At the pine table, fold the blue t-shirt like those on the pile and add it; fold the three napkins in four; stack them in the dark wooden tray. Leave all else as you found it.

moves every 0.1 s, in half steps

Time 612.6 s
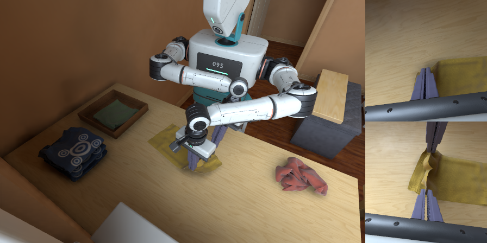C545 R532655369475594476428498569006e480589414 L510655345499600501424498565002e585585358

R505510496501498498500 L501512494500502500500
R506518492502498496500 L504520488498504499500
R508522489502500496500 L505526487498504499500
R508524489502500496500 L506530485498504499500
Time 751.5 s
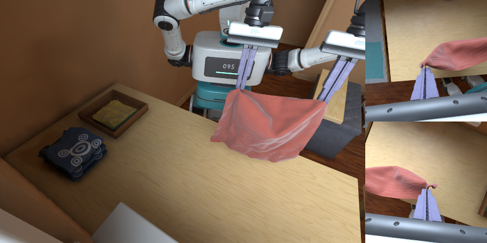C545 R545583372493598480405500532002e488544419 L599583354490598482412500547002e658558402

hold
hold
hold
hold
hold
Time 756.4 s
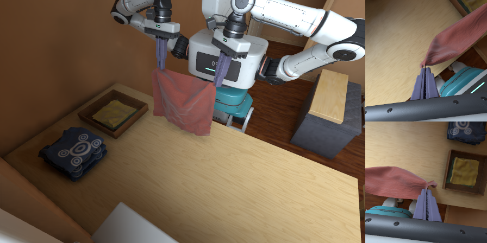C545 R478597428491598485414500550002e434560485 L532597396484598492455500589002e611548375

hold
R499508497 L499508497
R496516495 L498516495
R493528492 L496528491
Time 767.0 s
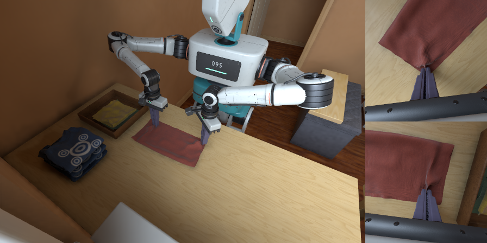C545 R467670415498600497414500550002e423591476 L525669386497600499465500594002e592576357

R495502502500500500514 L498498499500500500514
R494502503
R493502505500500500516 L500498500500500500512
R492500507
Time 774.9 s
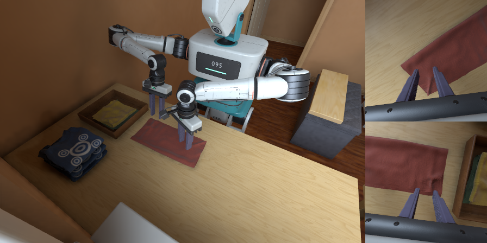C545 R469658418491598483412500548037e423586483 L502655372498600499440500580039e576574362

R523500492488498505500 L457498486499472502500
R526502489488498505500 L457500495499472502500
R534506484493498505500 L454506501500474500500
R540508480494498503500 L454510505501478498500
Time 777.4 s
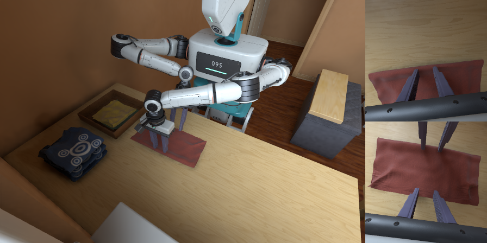C545 R492666406482593467412500547040e435584449 L477666375500600500411500546039e550586375

R499512497 L500514500
R498512499 L500514500
R498510499 L500512500500500500497
R500508500 L500510500500500500496
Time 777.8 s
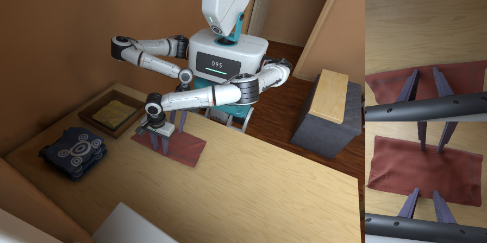C545 R492669405482592466412500547040e435586448 L477669375500600500411500546039e550587374

R501506498 L500508500500500500509
L501506498
R500508500 L501504498
hold
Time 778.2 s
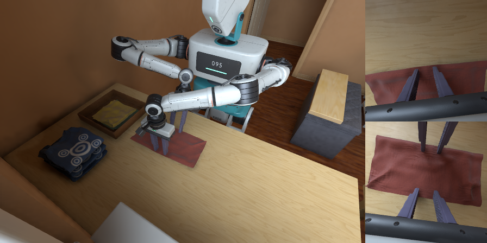C545 R492669405482592466412500547040e435586448 L477670375500600500411500546038e550588374

hold
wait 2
R500508500500502500490 L500504500500500500493
hold
L500504500500500500493
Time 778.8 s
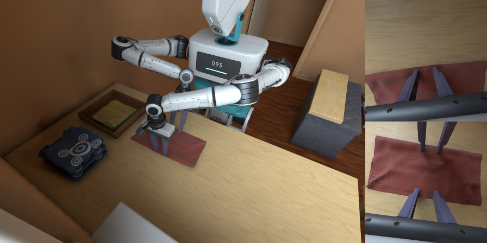C545 R492669405481592465412500548031e435586447 L477670375500600500411500546038e550588374

hold
hold
R500508500
R500508500501498498493 L500504500502500501491
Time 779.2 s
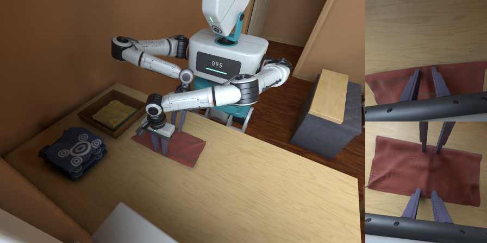C545 R492669405481592465412500548023e435586447 L477670375500600500411500546031e550588374

hold
hold
hold
hold
hold
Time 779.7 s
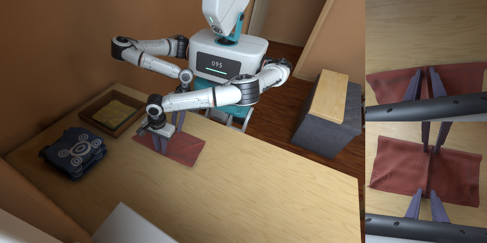C545 R492669405481592465412500547023e435586448 L477670375500600500411500546022e551588374

R500508500503500499490 L498502499500500500492
R500506500503500499490
R500506500500500500490
hold
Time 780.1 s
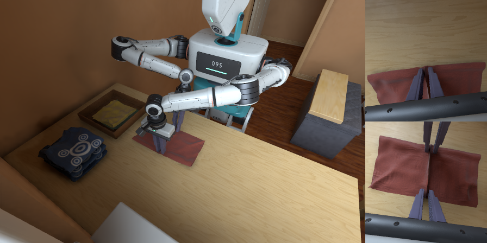C545 R492669405481592465412500547013e435586448 L477670375500600500411500546015e550588374

hold
hold
R499506502501500498493 L500502500500500500493
R500506500501500498493 L500502500500500500493
R500506500500500500493 L500502500500500500493
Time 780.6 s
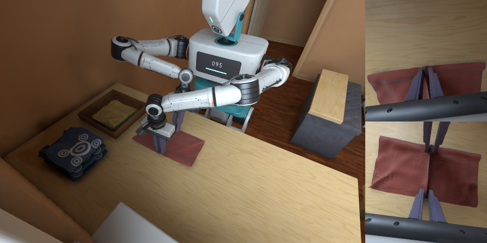C545 R492669405482592465412500548013e435586448 L477670375500600500411500546011e550588374

hold
hold
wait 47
R499498502 L500494500
R499488502503498499500 L499484502
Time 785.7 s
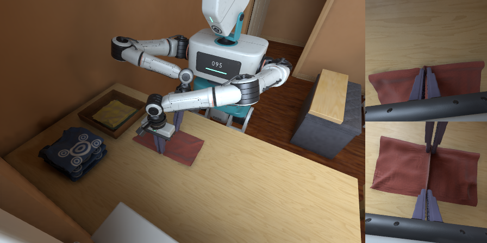C545 R492669405481592465412500548004e435586448 L477670375500600500411500546006e551587374

R500470500 L499468502497498501500e502476505
R501458498500496500500 L499456502e505468507
R501454498 L500452500498500504500
R500452500501500503500e505464512 L498454499499500506500
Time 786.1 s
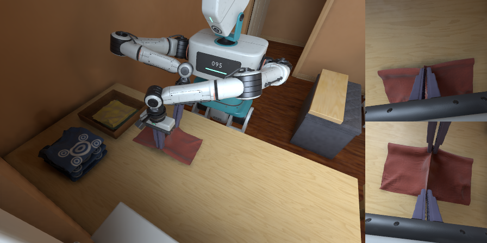C545 R492661405483592465411500545004e435581451 L477661375499600498411499546006e552581375

R498452499e508464511 L498454499
R498454499501500503500 L499452497498498504500
R496454498 L497452496497498505500
R496454498504500502500 L499454497499500506500
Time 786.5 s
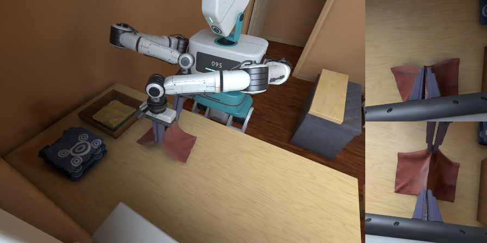C545 R492650405481592466411498545004e436574454 L476651375495600497411497545006e555576375

R495454497503500504500 L497454496499498506500
R496454495503498504500 L497454494500496509500
R492454494503496504500 L495454493501496512500
R490456493503496504500 L496454491501496512500
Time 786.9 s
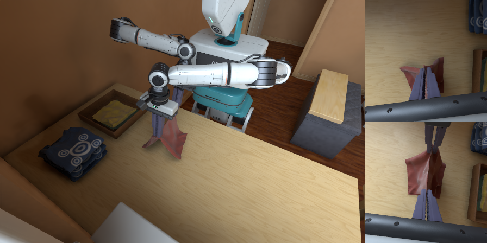C545 R491639404479592467410495544004e436570456 L476640373488599496410490543006e559571374

R489456492501496503500 L494456490501496512500
R487456491501496503500 L493458487501496512500
R483458489504496502500e501484514 L492456485502496510500
R484460487504496502500e502484513 L491458484502494510500
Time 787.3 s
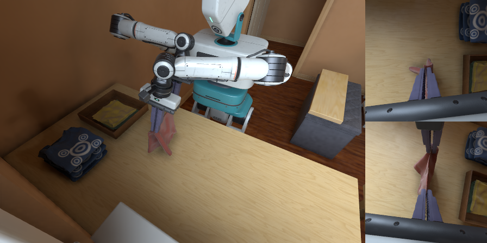C545 R488630402478592468409493541004e436567460 L474630371479598496410483540006e563567373

R486464488501496503500 L492466485502496510500
R487472491501496503500 L493472487500498509500
R490480493501498503500 L494478490499498506500
R493486496 L497486494500498504500
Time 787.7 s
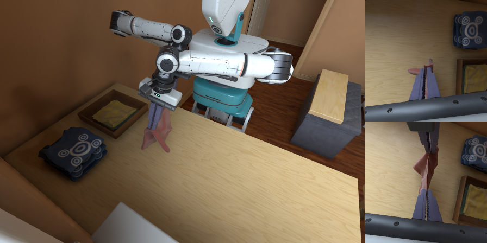C545 R485623399478592469408491538004e437565461 L473624368473596496410477538006e566566372

hold
R498498499
hold
hold
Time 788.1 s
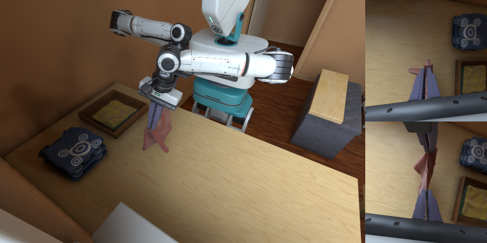C545 R484622399477592469408491539004e437565461 L473623368472596496410476537006e566566372

hold
hold
hold
hold
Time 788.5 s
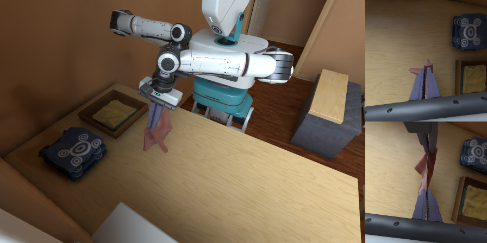C545 R484622399477592469408491539004e437565461 L473623368472596496410476537006e566566372

hold
hold
hold
hold
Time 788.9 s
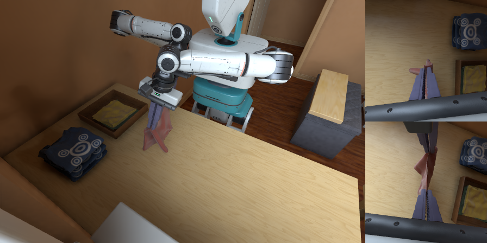C545 R484622399477592469408491539004e437565461 L473623368472596496410476537006e566566372

hold
L498498499
R494498494502498501500 L497496494499498502500
R486494488501494503500 L493494487500494504500e503494504
R476490481501492503500 L487490477500492509500
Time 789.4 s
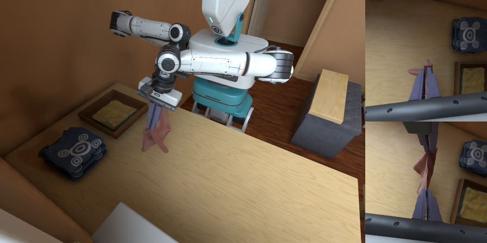C545 R483622398477592469407490537004e437565461 L472622366471596495410475536006e566565372

R468486474500490504500 L481484472501490512500
R464484470500488504500 L479484466501488514500
R464484470500488504500 L479484466501488514500
R464482470500488504500 L482484466500488513500
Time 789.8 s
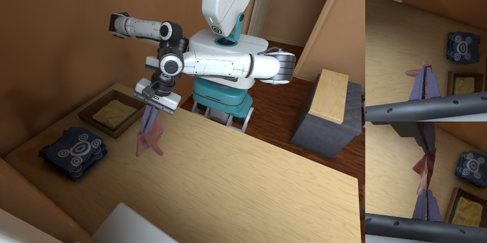C545 R475618391477592467405486527004e435567463 L467618358461592493411464527006e567566371

R466484470500488504500 L481484467500490513500
R466484470500488504500e499500502 L481484467501490514500
R464484470502490505500e499496502 L479484466501488514500
R464482470499490506500 L479484466500488513500
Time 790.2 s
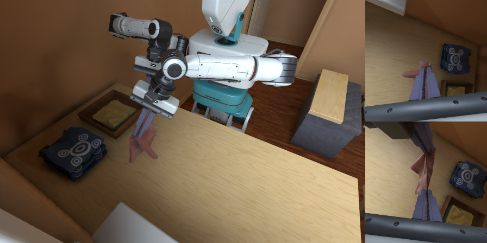C545 R467614384477591466403483519004e434568463 L463615351453587489413455519006e568567370

R466484470499488506500 L479484466500488513500
R464484470500488504500 L481484467500488513500
R466484470500488504500 L481484467500490513500
R470486475500490504500 L484486471501490512500
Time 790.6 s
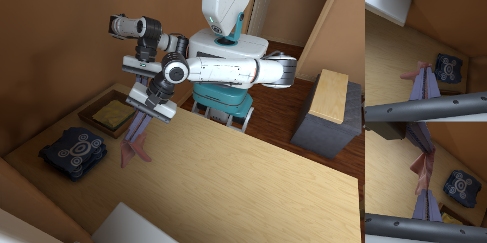C545 R459611377477590463403480510004e434569462 L459611343445582485416446512006e568568369

R476490478500492504500 L487488477499492511495
R483492484501494503500 L491492484498494508500
R490494490 L492496489500496504500
R493496496499498502500 L497498494
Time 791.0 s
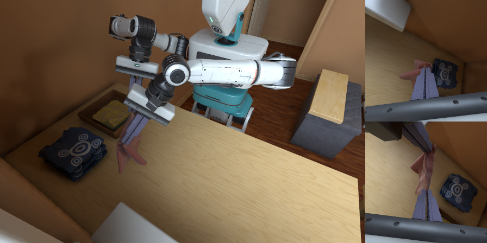C545 R456609374477590463403478506004e434569461 L457610340442580483419442509002e568568369

hold
hold
hold
hold
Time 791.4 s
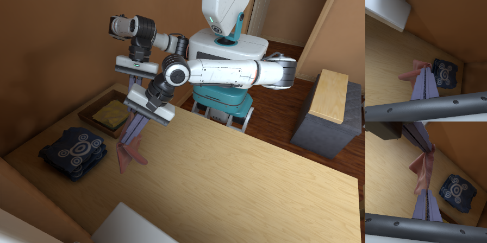C545 R456609374477590463403477506004e434569461 L457610340442579483419442509002e568568369

hold
hold
hold
hold
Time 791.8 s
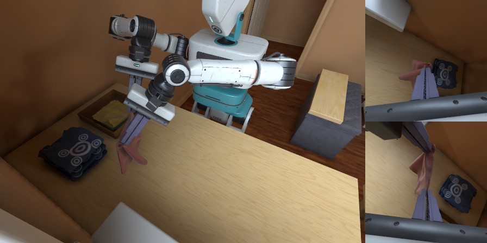C545 R456609374477590463403477506004e434569461 L457610340442579483419442509002e568568369

hold
hold
hold
hold
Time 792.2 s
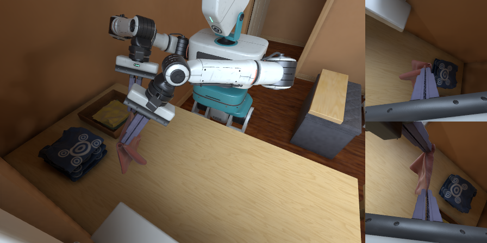C545 R456609374477590463403477506004e434569461 L457610340442579483419442509002e568568369

hold
hold
hold
hold
hold
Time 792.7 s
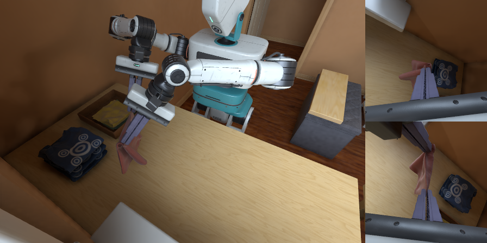C545 R456609374477590463403478506004e434569461 L457610340442579483419442509002e568568369

B500500498
B500500489
B500500476
L496500503 B500500463
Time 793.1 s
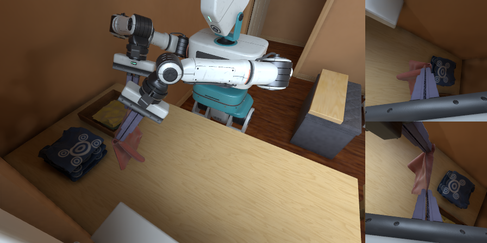C545 R452609378476590463403477509004e434569466 L452610344441579485419442512002e565568368

B500500452
R499500502 B500500443
R499500502 L499500502 B500500436
R499500502 B500500430
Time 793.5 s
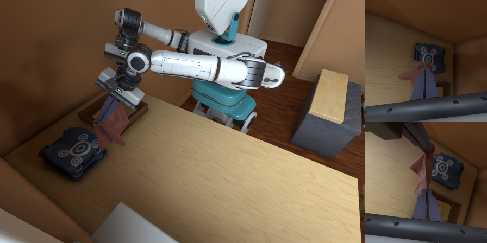C545 R436609400469590469407478528004e435569487 L429610367440580497423443528002e547568369

L499500502 B500500427
B500500427
B500500429
B500500433
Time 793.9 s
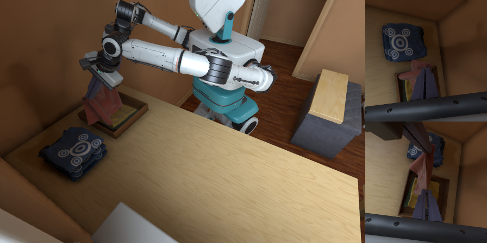C545 R423609429463590477415478548004e441569514 L409610399440580510431443544002e524568374

B500500440
B500500449
B500500460
L501500498 B500500472
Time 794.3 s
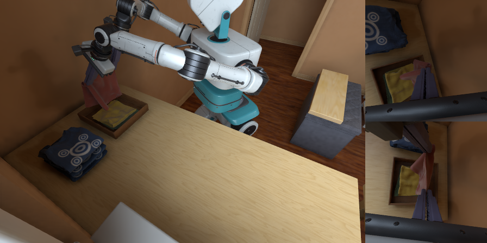C545 R418609449460590482423478560004e450569532 L400610421442580519438443554002e509568380

R501500498 L500500496 B500500485
R502500496 L501498494
hold
hold
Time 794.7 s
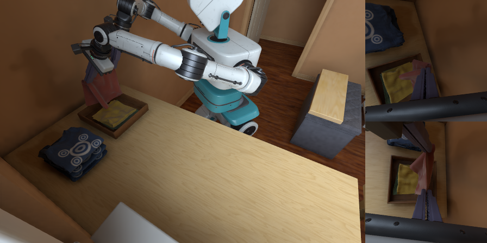C545 R418609451460590483424477561004e452569534 L400610423443579520439442555002e507568381

hold
R500500500
hold
hold
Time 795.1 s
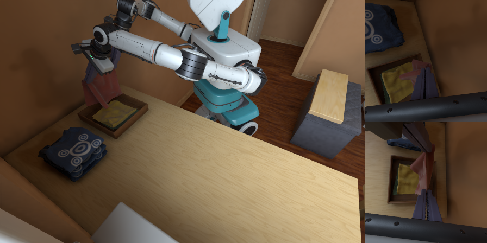C545 R418609451460590483424477561004e452569534 L400610423443579520439442555002e507568381

hold
hold
hold
hold
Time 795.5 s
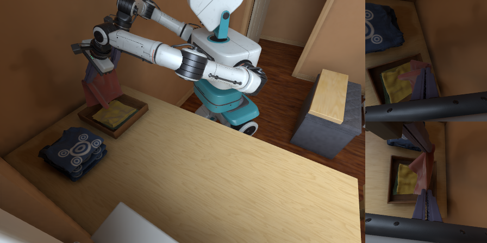C545 R418609451460590483424477561004e452569534 L400610423443579520439442555002e507568381

hold
hold
hold
hold
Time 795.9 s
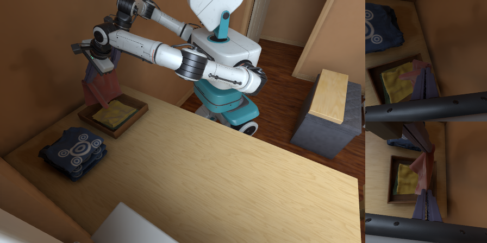C545 R418609451460590483424477561004e452569534 L400610423443579520439442555002e507568381

R496500503 L496500503
R490502506500502500500 L490502506501502503500
R481504510499504502500 L481504510502504505500
R476506512501504503500 L473506513502504505500
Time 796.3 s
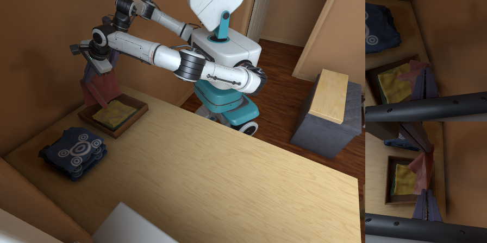C545 R415610452458589484426477563004e451570535 L396610424441578522442441555002e506570382

R476506512501504503500 L471508516502504505500
R476508512498504504500 L471510516501504507500
R477510513498504504500 L472510514502504508500
R477510513501506503500 L472510514502506508500
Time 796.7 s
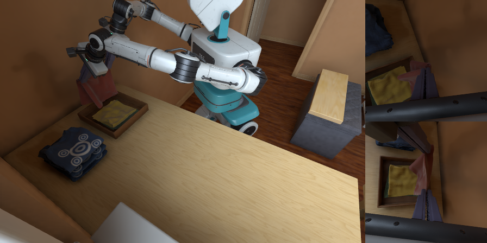C545 R410612455456588485428476565004e451572537 L390612428439575525446437556002e502574386

R477512513501506503500 L472512514502506508500
R479512514499504502500 L475514514502504505500
R480514512499506502500 L476514515502504505500
R480514512501506503500 L475514514501506507500
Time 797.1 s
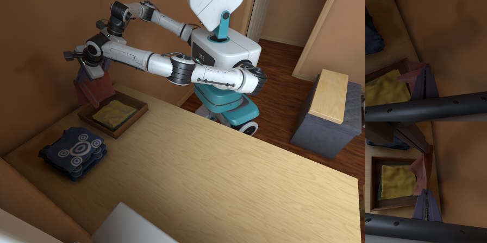C545 R405615458454588486432475568004e451573538 L384615431436572529452434558002e499578390

R483516511501506503500 L476516512501506507500
R483518511501506503500 L479520514502506505500
R484520509501506503500 L479520514502506505500
R486520509501506503500 L480520512502506505500
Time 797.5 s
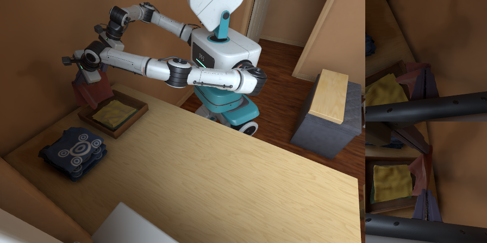C545 R401619460452587489435473571004e450575539 L380620434435569533457432559002e496584395

R489518508501506503500 L483518511500504504500
R490516506 L486516509500502504500
R494512503499502502500 L490512506501502503500
R496508503499502502500 L494508503
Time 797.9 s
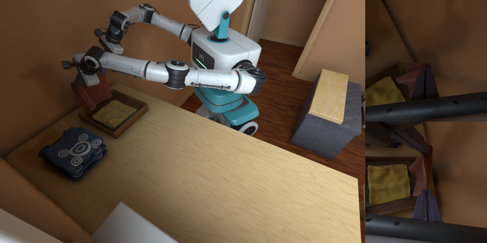C545 R399622461450586490438472573004e450577540 L377623436434567535460430560002e495588398

R498502504500502500500
hold
hold
hold
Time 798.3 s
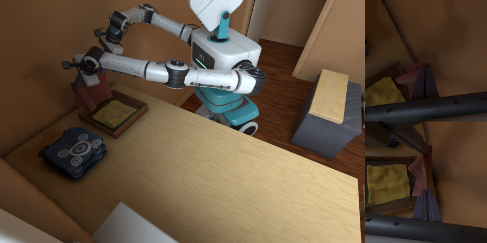C545 R399622461450586491438472573004e450577540 L377623436434567535460430560002e494588399

hold
hold
hold
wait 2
R500506500 L497504501
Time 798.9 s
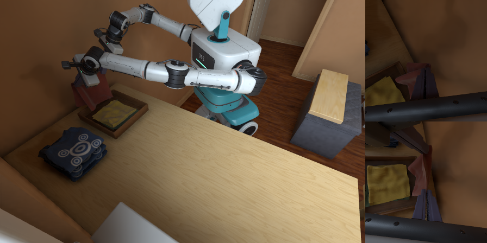C545 R399622461450586491438472573004e450577540 L377623436434567535460430560002e494588399

R500512500 L497510501
R502520501 L499520502
R503524499 L501524498
R503524499500498500500 L505522496500498500500
